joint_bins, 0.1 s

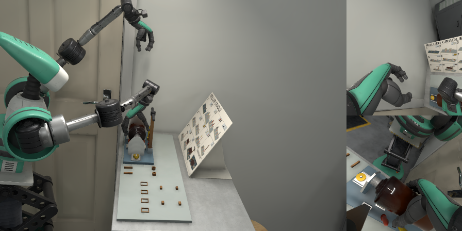R joints 116 -2 -96 44 123 -106 -113, 549 29 956, 24 -11 -97, -93 27 -26, 92, tips 15 -6 124, 21 104 125, 4 99 126, -13 100 122, -27 101 104. L joints 151 2 -95 23 86 -105 36, 591 140 1331, 0 0 -100, -93 -37 0, 37, tips 15 -21 124, 24 -73 125, 6 -73 125, -10 -40 66, -22 -39 59. Torso joints 168. Base. Camera 31 -1465 1648, 40 85 -35, 92 -39 10

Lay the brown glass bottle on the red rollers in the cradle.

128 128 128 128 128 128 128 247 128 128 128 128 127 129 128 128 128 128 128 128 128 128 128 128 128 128 128 128 128 128 99 128 128 128 128 128 128 128 128 128 128 128 128 128 128 128 128 128 128 128
